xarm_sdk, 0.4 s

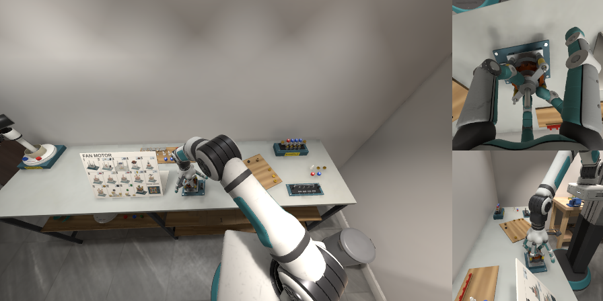R 480 475 948, 1 -1 -100, 82 57 0, 30, tips 0 -23 132, 93 -30 144, 13 18 132, -14 18 132, -97 -32 142. Base. Camera 19 200 1808, 64 7 -76, 12 -99 0
arm.set_servo_cartesian([480.2, 475.1, 947.8, 179.9, 0.5, 124.8])
arm.set_gripper_position(159)
arm.move_thumb(0.0, -22.6, 131.5)
arm.move_index(92.5, -30.2, 143.7)
arm.move_middle(13.3, 18.3, 132.0)
arm.move_ring(-13.9, 18.4, 132.3)
arm.move_little(-96.7, -31.6, 142.1)
base.move(0.0, 0.0, 0.0)

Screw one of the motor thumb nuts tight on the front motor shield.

arm.set_servo_cartesian([495.3, 450.3, 983.2, 179.9, 0.5, 124.8])
arm.set_gripper_position(150)
arm.move_thumb(0.0, -22.1, 131.4)
arm.move_index(101.6, -33.2, 137.7)
arm.move_middle(13.0, 17.7, 132.1)
arm.move_ring(-13.9, 17.4, 132.3)
arm.move_little(-102.4, -33.6, 138.3)
base.move(0.2, 0.2, 0.0)
